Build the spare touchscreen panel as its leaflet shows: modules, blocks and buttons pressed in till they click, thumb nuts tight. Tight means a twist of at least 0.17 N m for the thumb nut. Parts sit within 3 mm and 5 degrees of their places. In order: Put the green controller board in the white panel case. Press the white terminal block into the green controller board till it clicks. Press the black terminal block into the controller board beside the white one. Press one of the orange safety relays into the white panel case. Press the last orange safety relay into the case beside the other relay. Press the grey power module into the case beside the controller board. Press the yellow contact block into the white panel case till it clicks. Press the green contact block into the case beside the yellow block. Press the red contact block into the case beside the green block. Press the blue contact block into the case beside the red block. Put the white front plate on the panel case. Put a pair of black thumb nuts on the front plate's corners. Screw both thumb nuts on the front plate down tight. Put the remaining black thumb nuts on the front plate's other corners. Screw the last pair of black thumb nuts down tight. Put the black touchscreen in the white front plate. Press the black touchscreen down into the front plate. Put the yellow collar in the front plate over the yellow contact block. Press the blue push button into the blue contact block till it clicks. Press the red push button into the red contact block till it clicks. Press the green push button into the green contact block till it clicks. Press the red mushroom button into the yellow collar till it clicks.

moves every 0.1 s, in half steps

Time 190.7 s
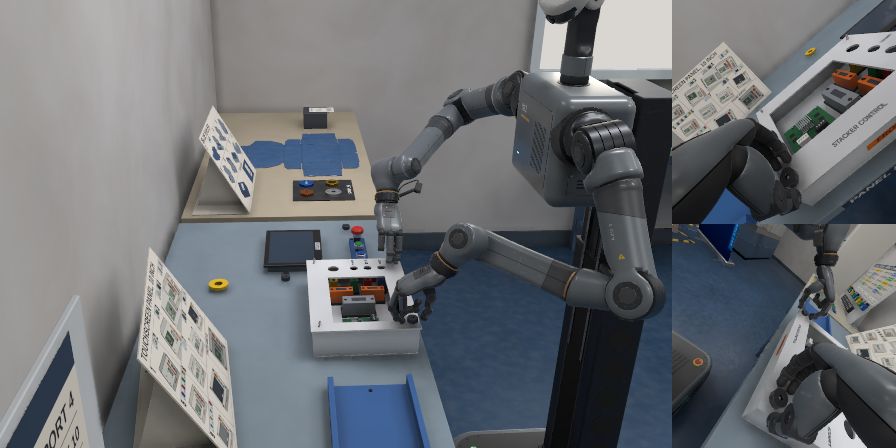C524 R540710668499600501511501401031t517523624i526571625m506571624r487540567e592631752 L544707590501600501600499510031t517477623i526430624m506430625r487459566e642667541

R499496496500388497500t500505499i500498500m500498500r500500499 L500502500497388500500t500495499m500502499r500500499
R500500497500386497500t500502500i500497500m500497500r500499500 L498502501496386501500t500498500i500502500m500504500r500500501e468550634
R500502497500384497500t500504500i500496500m500496500r500499500 L500500503497384500500t500497500i500504500
R500500497502394499500i500495500m500496500r500500501 L503500503497394500500r500500501
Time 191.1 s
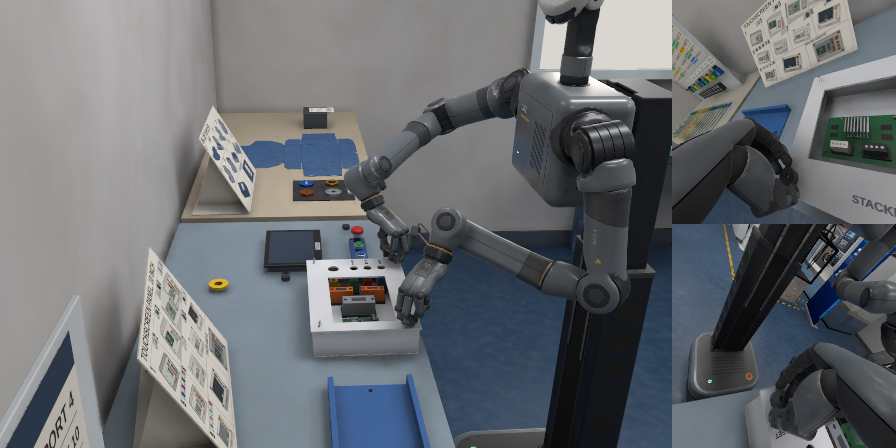C524 R540710668499600499583500444022t517528623i525567625m506566624r487540567e576635739 L544708590500600501556499583023t517473623i525433624m506435625r487460567e638678570

R499500498502472499500t500504500i500500501m500496500 L503502503497474500500t500502500i500504500m500503500e483504530
R500500500502562499500t500503499i500498499m500499499r500501499 L500502500497564500500t500499500i500499500m500501500
R503500500500606500500t501507498i500495498m500498499r500500497 L502500499500606500500t501494499i500502500m500503499r500500498e540476380
R503498500500614500500t501510496i499492497m500497498 L503498500503614500500t501488498i500503499m500505498r500500497
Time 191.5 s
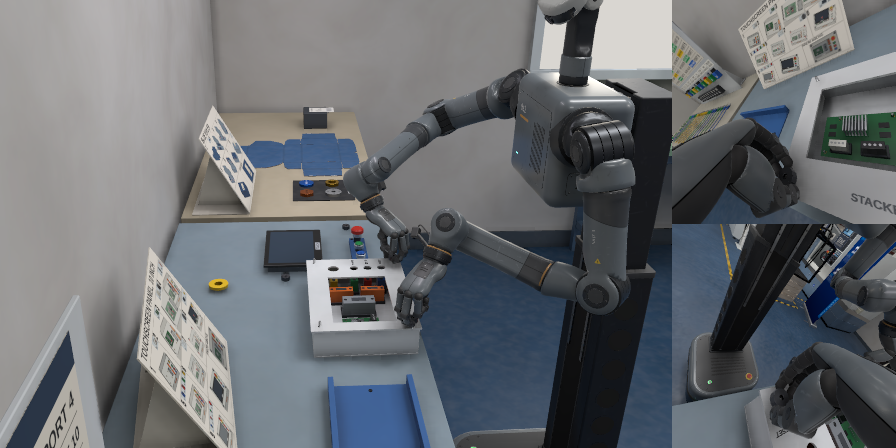C524 R540710668500600500567500426017t517530623i525566624m506563624r487540566e580635743 L544709590500600500575500566020t517472623i525435624m506437624r487459567e640676562

R500500500498612501500t502511497i500494499r500500497 L500498500501612502500t501488497i500505499r500500497e523446369
R500500500498608501500t502511497m500497499r500500497 L497498500501608502500t500489497i499507498m500506498r500500497
R500500500497602500500r500500497e579500535 L497498500503602500500m500506498r500500497
R500500497497596500500i499493498r500500497e583526522 L497498500503596500500r500500497
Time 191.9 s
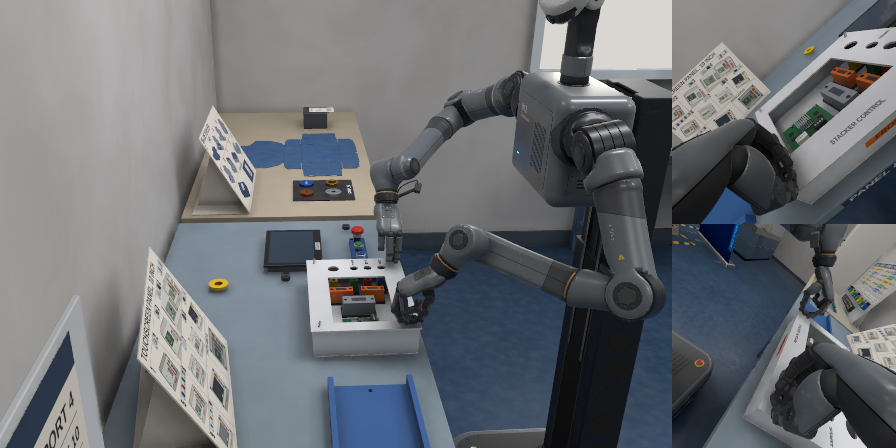C524 R540710668501600501491501400015t516531623i525565625m506562623r487540562e596633753 L544709590500600499600500490016t517470623i525437624m506438624r487459563e641663535

R500498497498594501500t503511497m500497499r500500497 L498498501503594500500r500500497
R499498496498594504500e595576483 L497498503503596500500r500500497
R499498496498594504500r500501497 L497498503503596500500
R500498497498596501500i500496499 L498496501503594500500t502488497i500504499r500499497
